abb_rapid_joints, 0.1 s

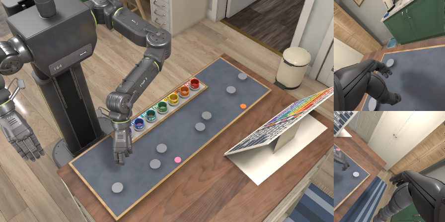R joints -7 120 25 115 101 -61 39, 472 -318 310, 0 0 -100, 100 0 0, 81, tips 13 -10 103, 18 89 104, 3 90 105, -11 90 102, -24 88 86. L joints 86 12 -92 85 67 -59 37, 543 -91 82, -5 4 -100, -74 67 7, 50, tips 13 -8 105, 20 -70 105, 5 -71 105, -8 -33 55, -18 -33 50. Torso joints 727. Camera 1142 -370 1106, -48 40 -78, 67 74 -3
T_ROB_R: MoveAbsJ [-7.2,119.7,25.1,114.7,101.1,-61.2,39.3], vmax, fine, tool0;
T_ROB_R: g_MoveTo 80.6;
T_ROB_R: Set_thumb [12.5,-10.4,103.3];
T_ROB_R: Set_index [17.7,89.0,104.3];
T_ROB_R: Set_middle [3.3,89.6,105.3];
T_ROB_R: Set_ring [-10.5,89.9,102.2];
T_ROB_R: Set_little [-23.7,87.8,85.8];
T_ROB_L: MoveAbsJ [85.8,12.3,-91.9,85.5,66.7,-59.2,37.4], vmax, fine, tool0;
T_ROB_L: g_MoveTo 49.7;
T_ROB_L: Set_thumb [13.0,-8.0,104.6];
T_ROB_L: Set_index [20.0,-70.0,105.5];
T_ROB_L: Set_middle [4.9,-70.7,105.4];
T_ROB_L: Set_ring [-8.4,-33.4,55.2];
T_ROB_L: Set_little [-18.1,-32.7,49.8];
Set_torso [727.3];

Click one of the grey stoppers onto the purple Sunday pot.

T_ROB_R: MoveAbsJ [-7.2,119.7,25.2,114.7,101.2,-61.2,39.2], vmax, fine, tool0;
T_ROB_L: MoveAbsJ [82.8,-0.2,-91.6,64.1,67.1,-52.3,29.9], vmax, fine, tool0;
T_ROB_L: g_MoveTo 51.3;
T_ROB_L: Set_thumb [12.9,-7.0,104.6];
T_ROB_L: Set_index [20.0,-71.3,105.4];
T_ROB_L: Set_middle [4.9,-69.8,105.4];
T_ROB_L: Set_ring [-8.4,-33.5,54.6];
T_ROB_L: Set_little [-17.9,-32.8,49.8];
